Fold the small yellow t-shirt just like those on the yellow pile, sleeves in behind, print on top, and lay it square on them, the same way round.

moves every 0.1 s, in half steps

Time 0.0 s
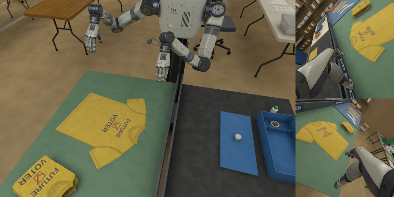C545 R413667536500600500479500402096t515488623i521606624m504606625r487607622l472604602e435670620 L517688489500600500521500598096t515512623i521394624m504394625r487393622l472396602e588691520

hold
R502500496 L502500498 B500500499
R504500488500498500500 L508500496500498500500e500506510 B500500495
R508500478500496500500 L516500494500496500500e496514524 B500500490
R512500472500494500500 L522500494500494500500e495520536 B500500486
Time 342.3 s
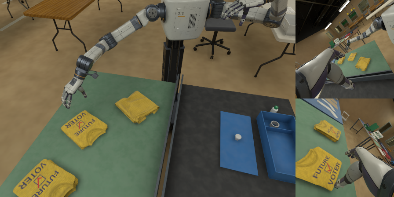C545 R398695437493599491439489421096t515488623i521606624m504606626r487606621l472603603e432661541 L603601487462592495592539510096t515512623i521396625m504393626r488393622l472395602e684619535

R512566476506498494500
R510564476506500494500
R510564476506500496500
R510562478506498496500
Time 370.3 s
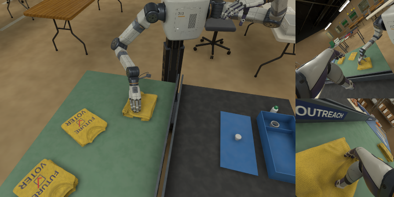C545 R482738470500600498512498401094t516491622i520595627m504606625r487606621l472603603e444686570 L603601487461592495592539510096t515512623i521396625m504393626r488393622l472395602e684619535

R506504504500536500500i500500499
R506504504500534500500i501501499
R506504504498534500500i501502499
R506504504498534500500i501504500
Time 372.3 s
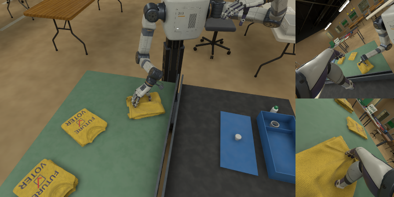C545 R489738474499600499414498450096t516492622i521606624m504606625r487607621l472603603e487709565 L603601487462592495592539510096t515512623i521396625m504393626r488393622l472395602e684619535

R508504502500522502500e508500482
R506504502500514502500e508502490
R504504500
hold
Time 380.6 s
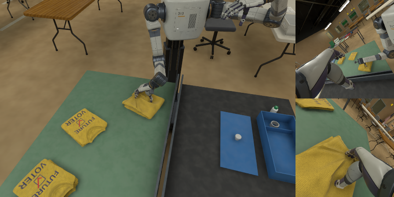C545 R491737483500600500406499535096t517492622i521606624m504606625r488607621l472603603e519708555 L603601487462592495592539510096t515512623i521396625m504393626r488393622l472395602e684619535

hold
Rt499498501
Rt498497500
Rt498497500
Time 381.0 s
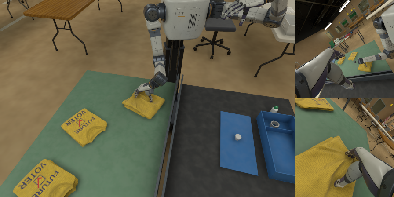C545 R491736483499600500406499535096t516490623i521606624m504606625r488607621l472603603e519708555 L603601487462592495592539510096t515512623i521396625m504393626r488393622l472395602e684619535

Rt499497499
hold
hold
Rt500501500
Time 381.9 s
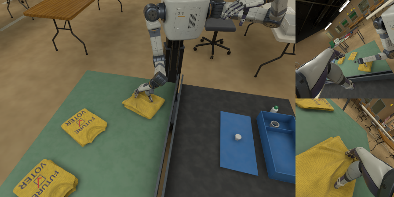C545 R491736483499600500406499535096t515487623i521606624m504606625r488607621l472603603e519708555 L603601487461592495592539510096t515512623i521396625m504393626r488393622l472395602e684619535

Rt550543495i503520489m500514497r499509497l498503498
Rt559572477i504528482m500528491r497521491l496505497
Rt534589458i505531475m501537482r496526486l492513490
R500500500t497578456i503522481r496527481l490518484
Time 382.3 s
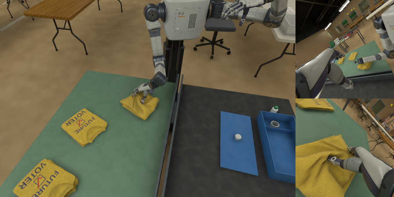C545 R491736483499600500406499535073t573538613i524626614m504628620r486622616l470606601e519708555 L603601487461592495592539510096t515512623i521396625m504393626r488393622l472395602e684619535

Rt481549470i502512488m500517487l492514486
Rt482522487i501505494m500508493r498509491
Rt489507497i501504495m500505495r499504496
Rt494503500i499499501m500494505r501494505l501500500
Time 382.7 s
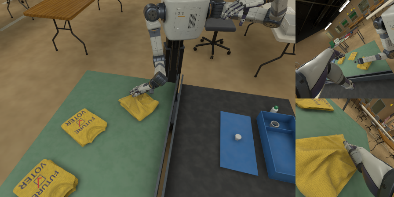C545 R491736483499600500406499535029t561602574i526640601m504652603r483643599l461620589e519708555 L603601487462592495592539510096t515512623i521396625m504393626r488393622l472395602e684619535

Ri497487512m500488512r503486512l504491508
Ri496489510m499485513r503486512
Ri497489509m499484512r503485511
Ri498488508m500485510r502484509
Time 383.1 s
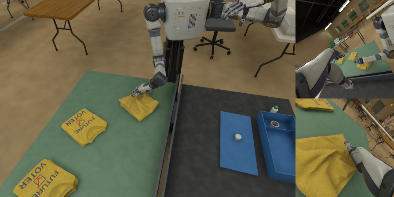C545 R491736483499600500406499535015t556604575i523629612m504639616r485631610l465609599e519708555 L603601487461592495592539510096t515512623i521396625m504393626r488393622l472395602e684619535

Ri499487508m500487507r501484508
Ri499487507m500490505r501487506
Ri500490505m500493502
Rm500494501
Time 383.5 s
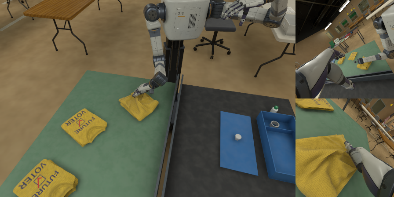C545 R491736483499600500406499535000t556604575i521612622m504622625r487611620l466608600e519708555 L603601487461592495592539510096t515512623i521396625m504393626r488393622l472395602e684619535

Ri500497501m500495501
Rm500494501
Rm500494501
Rm500495500
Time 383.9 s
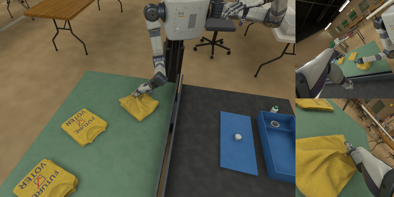C545 R491736483499600500406499535000t556604575i521606624m504616626r487610621l466608600e519708555 L603601487461592495592539510096t515512623i521396625m504393626r488393622l472395602e684619535

Rm500495500
R500502500m500495500 L500502500
R500512500m500495500e502510500 L500512500e500512500
R500528500m500495499e502528500 L500528500e500528500
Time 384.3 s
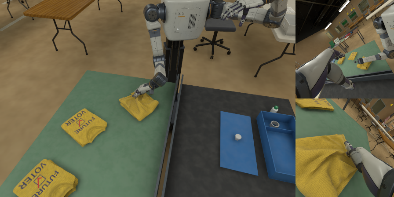C545 R491737483499600500406499535000t556604575i521605624m504609626r487610621l466608600e520709555 L603602487462592495592539510096t515512623i521396625m504393626r488393622l472395602e684620535

R502544500e500542500 L500544500e500544500
R502558500e500546504 L500554498e502550502
R500574502e502546510 L498556494e502550502
R496586502e502548514 L492550490e500548500
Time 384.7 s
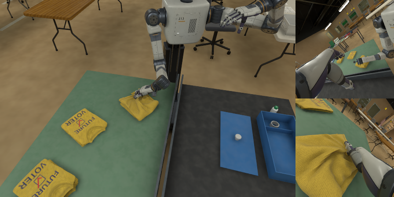C545 R492740482492600500407492536000t556604575i521609623m504613622r487614619l466608600e519716553 L605612489461592495591539510096t515512623i521396625m504393626r488393622l472395602e685629536

R492598504e502550518 L486544488e498544498
R490506494502500496500e514508498 L482486486e492496492
Rm502489505e502474508 Le498470498
Rm502491503e492474512
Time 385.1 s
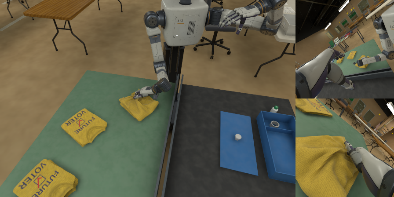C545 R491741481484599503408484535000t556604575i521606624m503608624r487612620l466608600e521718551 L603613487461592495592539510096t515512623i521396625m504393626r488393622l472395602e684631535

Re488496512
Rm501497502e494506508
R502510500496500490500e496508506
Re498506504
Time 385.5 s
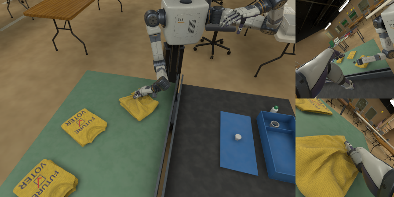C545 R490741482488599502407488536000t556604575i521607624m504609623r488612620l466608599e520717552 L603613487461592495592539510096t515512623i521396625m504393626r488393622l472395602e684630536

R500512498e498506504
R502508500e498502504 L498498498
R502500500e494492504 L500488498e500486500
R500484498e494476504 L498474496e500472500
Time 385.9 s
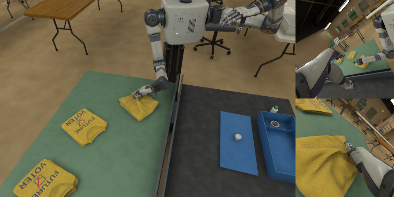C545 R491740482489599502407489536000t556604575i521606624m504608624r488611621l466608599e520716552 L603611487461592495592539510096t515512623i521396625m504394626r488393622l472395602e684629535

R500464498e494460502 L498458498e500456502
R502448500e500452500 L498448502e500448500
R500498502500500500500e500488504 L502500502e502494504
R500524500e496522500 Le500524500
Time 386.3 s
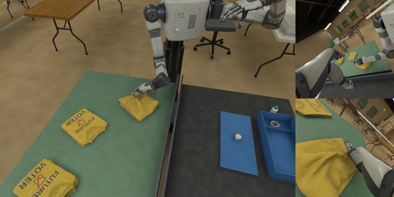C545 R491734482490600501407491536000t556604575i521605624m504605625r487610621l466609599e521709553 L603605487462592495592539510096t515512623i521396625m504393626r488393622l472395602e685622536

Re498528498
hold
hold
hold
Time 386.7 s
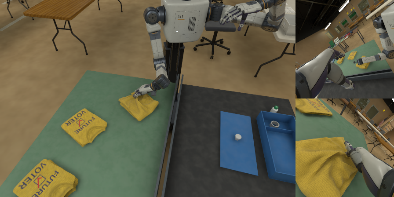C545 R490737481490599501407490536000t556604575i521605624m504605625r487610621l466609599e521712552 L603608487461592495592539510096t515512623i521396625m504393626r488393622l472395602e684625535

hold
L500502498
hold
hold
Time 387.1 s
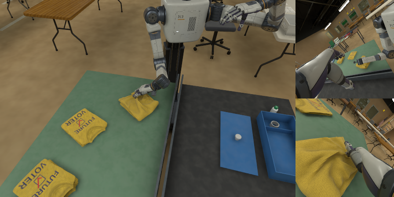C545 R491737481490599501407490536000t556604575i521605624m504605625r487610621l466609599e521712552 L603608487461592495592539510096t515512623i521396625m504393626r488393622l472395602e684625535

hold
hold
hold
hold
hold
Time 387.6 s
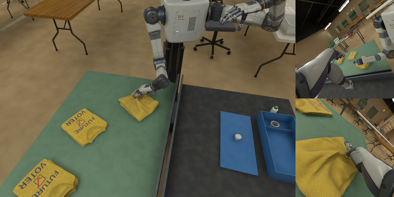C545 R491737481490599501407490536000t556604575i521605624m504605625r487610621l466609599e521712552 L603608487461592495592539510096t515512623i521396625m504393626r488393622l472395602e684625535

hold
hold
hold
L500500500
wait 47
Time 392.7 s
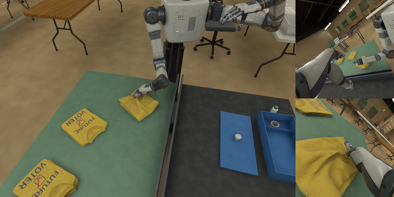C545 R491737481490599501407490536000t556604575i521607624m504605625r487610621l465610599e521712552 L603608487461592495592539510096t515512623i521396625m504393626r488393622l472395602e684625535

hold
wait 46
R468482484490498508500e472504496
R438462469480494516500e434508493
R423448463476492520500e418508491
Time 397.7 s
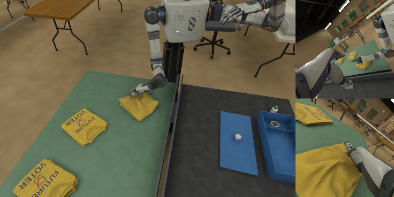C545 R482732477483598492407486534000t556604575i521607624m504605625r487610621l465610599e515713552 L603608487461592495592539510096t515512623i521396625m504393626r488393622l472395602e684625535

R425446463476492520500e430504493
R429440465476492520500
R435440465478490520500
R448464467488484514500
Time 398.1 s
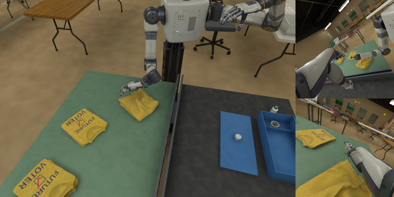C545 R468720469471593476407478531000t556604575i521607624m504605625r487610621l465610599e502713550 L603608487461592495592539510096t515512623i521396625m504393626r488393622l472395602e684625535

R460492469500478504500
R464506471508476500500
R464506471510474500500
R466506469510472500500
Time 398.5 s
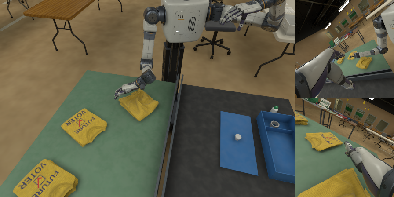C545 R461721463474594476404477513000t556604575i521607624m504605625r487610621l465610599e495712549 L603608487461592495592539510096t515512623i521396625m504393626r488393622l472395602e684625535

R464504469510472500500
R462502469510472500500
R462500471510472500500
R462498471510472500500
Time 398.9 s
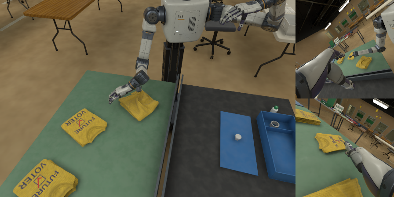C545 R454721457479595479403477494000t556604575i521607624m504605625r487610621l465610599e487711547 L603608487461592495592539510096t515512623i521396625m504393626r488393622l472395602e684625535

R462494473510472500500
R462492473508472500500
R460490475508472502500
R460488475506472502500
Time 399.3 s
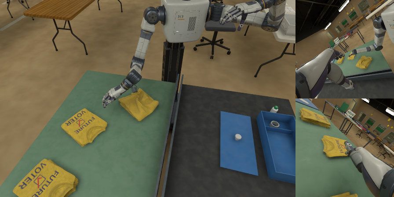C545 R446720451482597481406478473000t556604575i521607624m504605625r487610621l465610599e478708546 L603608487461592495592539510096t515512623i521396625m504393626r488393622l472395602e684625535

R462484475506472502500
R464482477506474502500
R464480479506476502500
R466478481504476502500
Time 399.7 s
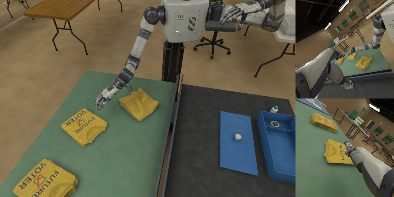C545 R438716446484597483414478453000t556604575i521607624m504605625r487610621l465610599e470704544 L603608487461592495592539510096t515512623i521396625m504393626r488393622l472395602e684625535

R466476483504476504500
R468476482502478504500
R470474484502478502500
R472474486502480502500
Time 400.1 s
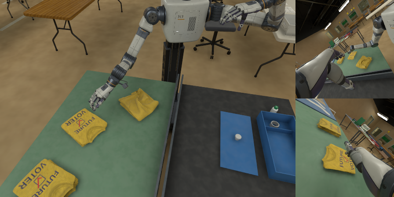C545 R431711442485597483424478439000t556604575i521607624m504605625r487610621l465610599e463700544 L603608487461592495592539510096t515512623i521396625m504393626r488393622l472395602e684625535

R474472486502482504500
R476472486500484504500
R478472488500484502500
R480474490500484502500
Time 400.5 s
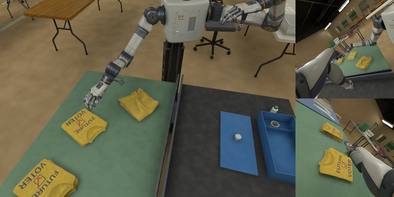C545 R426705440485597482432477431000t556604575i521607624m504605625r487610621l465610599e457696543 L603608487461592495592539510096t515512623i521396625m504393626r488393622l472395602e684625535

R482476490500486502500
R484478492500488502500
R486478494498490502500
R488480494498492502500
